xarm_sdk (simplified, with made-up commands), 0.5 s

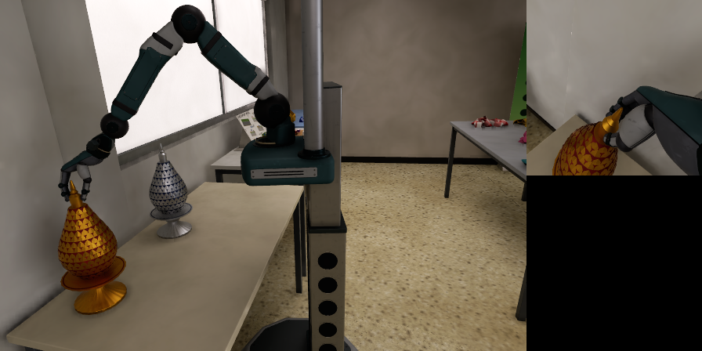R 631 213 353, 5 30 -95, 100 -6 3, 22, tips 9 27 123, 25 65 126, 6 65 125. Base. Camera -10 1052 677, 10 -94 -31, -99 -8 -6
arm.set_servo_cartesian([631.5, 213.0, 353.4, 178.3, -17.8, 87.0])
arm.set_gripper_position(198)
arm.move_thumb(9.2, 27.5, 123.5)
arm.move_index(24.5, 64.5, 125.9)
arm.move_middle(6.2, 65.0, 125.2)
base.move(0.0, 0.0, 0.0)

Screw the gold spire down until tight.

arm.set_servo_cartesian([631.8, 213.3, 353.4, 178.2, -18.1, 86.9])
arm.set_gripper_position(70)
arm.move_thumb(14.4, 33.6, 122.4)
arm.move_index(23.4, 60.7, 124.6)
arm.move_middle(5.8, 62.1, 124.2)
